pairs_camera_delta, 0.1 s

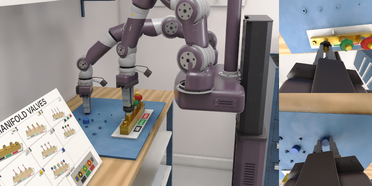R -247 76 1635, 2 95 30, 2 -30 95, 27. L -47 40 1413, 2 95 30, 50 -27 82, 17. Base. Camera 590, -2 -95 -30

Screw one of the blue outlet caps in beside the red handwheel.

R: position x=+1 y=+0 z=+0 grip=-4 | L: position x=+0 y=-4 z=-1 grip=-17 | base forward=+0 left=+0 turn_left=+0.0
